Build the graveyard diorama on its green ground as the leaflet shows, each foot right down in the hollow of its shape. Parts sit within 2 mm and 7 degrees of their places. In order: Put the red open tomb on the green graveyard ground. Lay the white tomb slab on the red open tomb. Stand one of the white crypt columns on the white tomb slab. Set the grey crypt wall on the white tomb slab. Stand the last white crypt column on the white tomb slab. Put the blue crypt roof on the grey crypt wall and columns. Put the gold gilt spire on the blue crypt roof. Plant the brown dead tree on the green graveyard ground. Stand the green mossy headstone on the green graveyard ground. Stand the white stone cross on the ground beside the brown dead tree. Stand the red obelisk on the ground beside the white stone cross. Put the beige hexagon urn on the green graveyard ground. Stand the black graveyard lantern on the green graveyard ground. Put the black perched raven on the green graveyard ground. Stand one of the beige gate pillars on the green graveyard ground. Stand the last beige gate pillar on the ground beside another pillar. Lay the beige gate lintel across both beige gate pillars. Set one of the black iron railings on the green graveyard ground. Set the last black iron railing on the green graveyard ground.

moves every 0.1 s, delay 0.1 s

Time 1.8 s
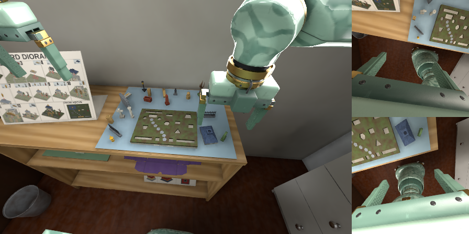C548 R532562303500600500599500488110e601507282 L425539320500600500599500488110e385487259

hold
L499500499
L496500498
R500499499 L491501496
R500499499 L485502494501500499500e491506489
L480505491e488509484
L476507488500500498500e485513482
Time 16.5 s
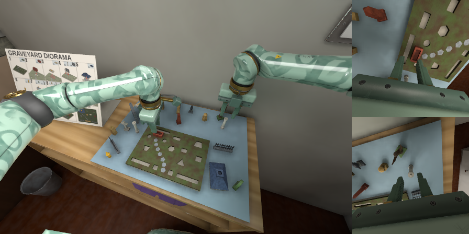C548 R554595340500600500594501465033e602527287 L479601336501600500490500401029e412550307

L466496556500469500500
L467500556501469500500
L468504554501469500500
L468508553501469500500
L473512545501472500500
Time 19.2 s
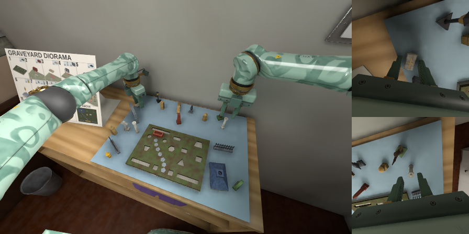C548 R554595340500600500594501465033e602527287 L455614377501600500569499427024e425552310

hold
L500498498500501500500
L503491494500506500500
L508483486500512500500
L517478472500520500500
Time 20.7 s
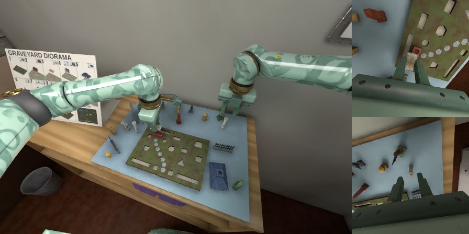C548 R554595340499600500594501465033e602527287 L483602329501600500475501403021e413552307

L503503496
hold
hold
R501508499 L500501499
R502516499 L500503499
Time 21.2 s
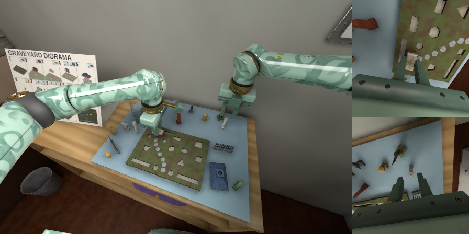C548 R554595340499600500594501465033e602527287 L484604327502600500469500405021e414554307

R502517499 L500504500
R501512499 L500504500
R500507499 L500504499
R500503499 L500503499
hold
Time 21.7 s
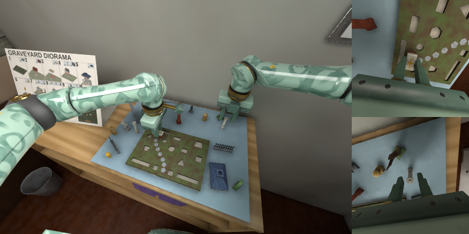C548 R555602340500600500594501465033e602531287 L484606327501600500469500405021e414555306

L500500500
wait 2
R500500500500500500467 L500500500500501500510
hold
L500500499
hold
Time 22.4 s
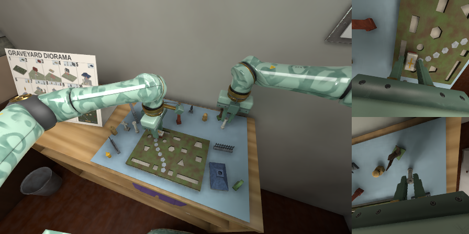C548 R555602340500600500594500465015e602531288 L484607327501600499468500405031e414556306

R494495498 L498494500500501500500
R485488495 L496484503500504500500
R470483490 L488476511501510500500
R452483485 L475472522500519500500e487490497
R440486482500499499500 L464475532500525500500
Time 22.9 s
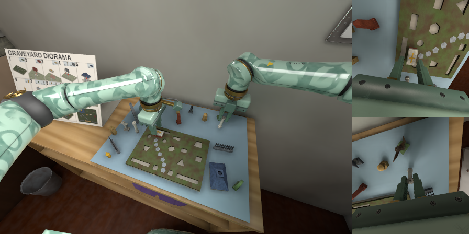C548 R549598338499600500594501465015e599529289 L482601329501600500462500408031e413552307

R435488481 L458483538500527500500
R435491480 L456491539500527500500
R435494479 L456496539500527500500
R435497479499499501500 L463500534501525501500
R435500480 L473504525501521501500
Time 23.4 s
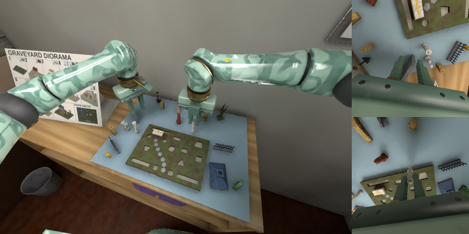C548 R516593329501600500594499466015e579526297 L461593348502600499424501435031e405552303

R444505483 L484505514501514500500
R461510488e468512502 L493503505501507500500
R478510493e482512501 L499500501
R492505497
hold
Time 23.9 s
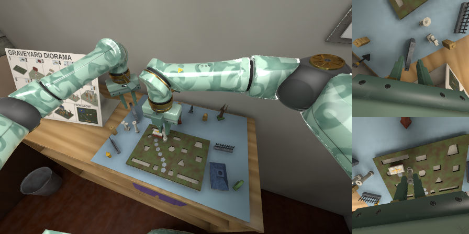C548 R491596321500600499594499467015e559530299 L453595355502600500411501454031e405554303

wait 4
R501500500
hold
hold
hold
R500501499 L500511500
R501503499500500499500 L500523500
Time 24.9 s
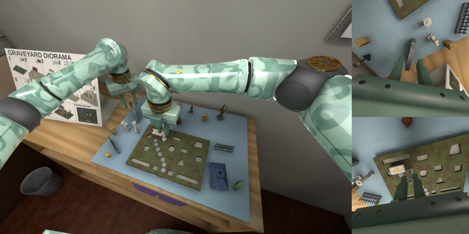C548 R491596322500600500594500467015e558530299 L453595355501600500411501454031e405554303

R501505499 L501525499
R500505500 L501518500
R500506499 L500510500
R500505499 L500504499
hold
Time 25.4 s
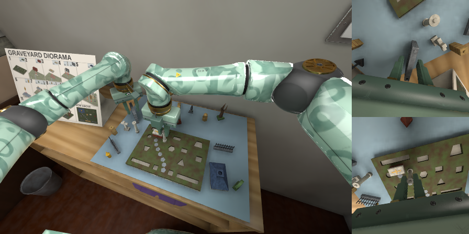C548 R491599321501600499594499467015e558532299 L454605356501600500411501453031e406560301

hold
hold
R500501500500499500510 L500500500500500500469
hold
hold
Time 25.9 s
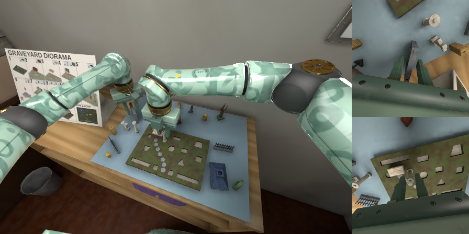C548 R491599321501600500595499468025e558532299 L454605356501600500411501453016e406560301

hold
R501498499 L501498499
R501489499500501500500 L503490497500495500500
R503478497500504500500 L508482494500487500500
R516472488500517500500 L520479485500475500500
R532472478500530500540 L533481477500465500500
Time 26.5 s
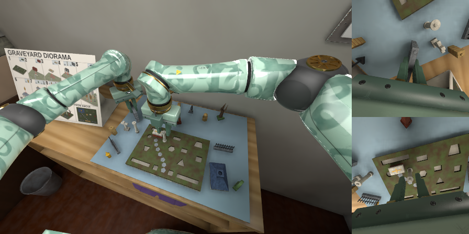C548 R492595321501600500594499466025e559529299 L455601354501600500416501446011e406558302

R544481470500537501540 L543487470500461500500e511487509
R548490467500537500540 L547493467499463500500
R550500465499537500540e556510488 L547498466499472500500
R550505465500536500500e553515485 L544502469499483500500
R550511465500536500500 L534506476500492499500
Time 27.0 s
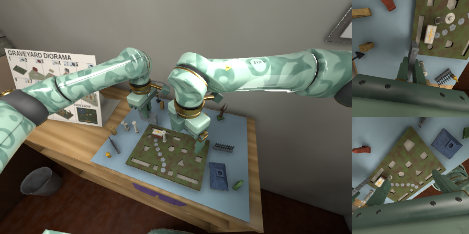C548 R515588305499600500552500415105e589529294 L478596338501600500464500407011e415551308

R548517466499535499500 L522507485500497499500
R543525469499534499500 L510504493
R537532474499532499500
R524532482499523499500
R511526491500513499500
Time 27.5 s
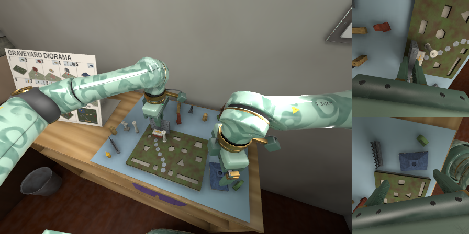C548 R535598291499600500499500400105e607538284 L486598333501600500468500405011e418552308

R503514497
R501505499500501500500 L499500499
hold
hold
hold
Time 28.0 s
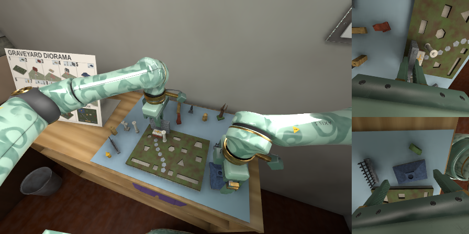C548 R539605288500600500488500401105e610543282 L486599333501600500468500405011e418552308

hold
R499499499
R499499500
R499499500
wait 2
L500500500499500498500
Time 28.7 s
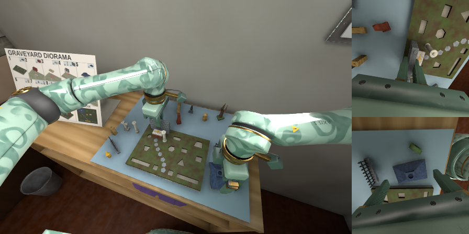C548 R538605289500600500488500401105e610543282 L486599333501600500468500405011e418552308

L500501500498500496500
L499502500498500496500
L499503500
hold
L499501500
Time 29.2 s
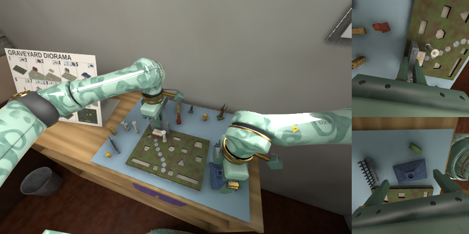C548 R538605289500600500488500401105e610543282 L486600333506600498468500405011e416554307

L500501499501500502500
L501503499502500503500
L502503499502500503500
L501503499501500503500
hold
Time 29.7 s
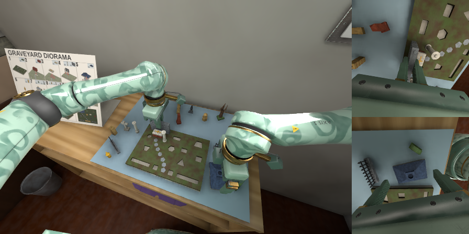C548 R538605289500600500488500401105e609543282 L486601333502600499468500405011e417554308

hold
hold
L500500500500500500510
hold
hold
hold
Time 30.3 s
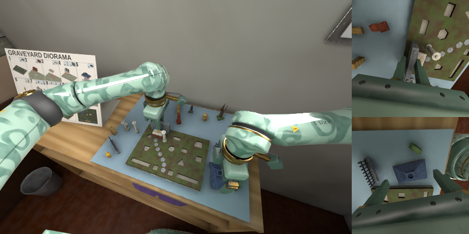C548 R538605289500600500488500401105e609543282 L486602333501600499468500405021e418554308

L500492499
L500478499
L490467500500510500500
L473463501500527500500
L455474502500542500512
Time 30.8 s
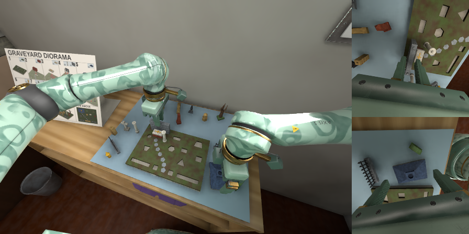C548 R538605289500600500488500401105e609542282 L485594333501600500464500407021e417549309

L445494503500549500500e460515479
L449511502500546500500e465527476
L463520502500535500500
L479518501500522501500
L492510500500510501500
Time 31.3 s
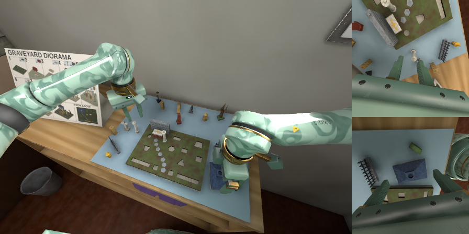C548 R538605289500600500488500401105e610543282 L461593334502600500409502459033e399556298

hold
L500500499
hold
L500504499
L500512500
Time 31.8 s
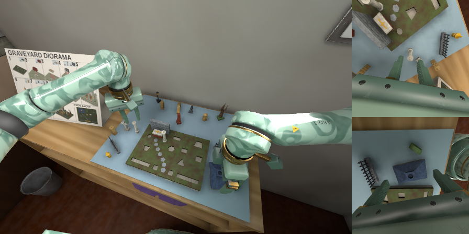C548 R538605289500600500488500401105e610542282 L460595334501600500407501464033e399557298

L500517500
L500515499
L501510499
L501505499
L500502500
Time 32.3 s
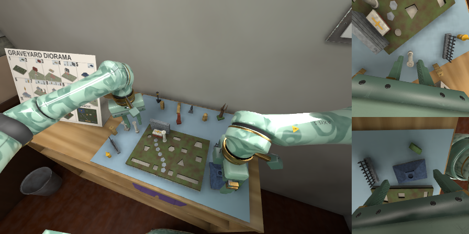C548 R538605289500600500488500401105e610543282 L460602334501600500407501464033e400561297

hold
hold
L500499499500500500467
hold
hold
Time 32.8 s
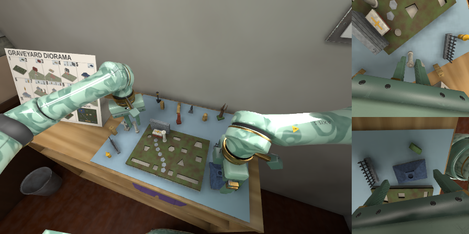C548 R538605289500600500488500401105e609543282 L460602334501600500407501464015e400562296

hold
L500498499
L503489498
L508479495
L522478487
L535483480
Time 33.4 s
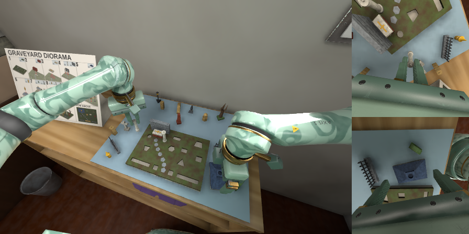C548 R538605289500600500488500401105e610543282 L464596332501600500407501464014e401557299

L534495481
L524505486e516506506
L511507493
hold
L500500500
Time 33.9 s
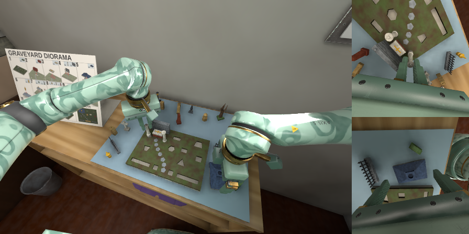C548 R538605289500600500488500401105e610543282 L475596326501600500407501464014e408557303

hold
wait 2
R500512499 L500501499500499499500
R500523499 L500503499
R500525499 L500505499
R500518500 L500505500
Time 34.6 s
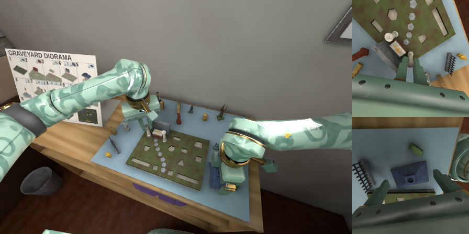C548 R538612289500600500488500401105e609547282 L475597326502600500407502463014e407559302

R500510499 L500505500
R500504499 L500504499
L500502499
R500500500
L500500500
hold
R500499499500500500460 L500500500501500500510
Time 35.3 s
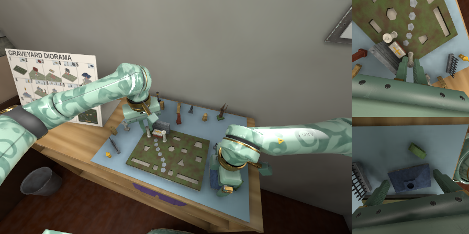C548 R538615289500600500488500401105e609549282 L475599326502600500407502463014e408560302

R500499499500500500460
R500500500500500500460 L500500499500500500500
R500500500500500500490
R499498500500501500490 L500497500
R496488502500506500490 L499487500500501500500
